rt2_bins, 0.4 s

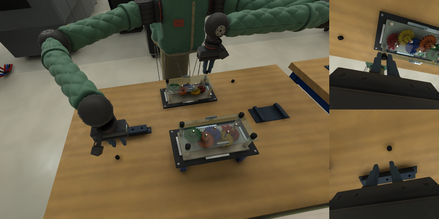R 847 -454 68, -1 1 -100, -4 -100 -1, 29. L 571 -6 117, 0 0 -100, -4 -100 0, 15. Camera 1126 -302 587, -61 8 -79, 19 98 -5

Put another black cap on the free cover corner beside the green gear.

0 146 112 113 128 128 128 188 128 128 128 128 128 128 255
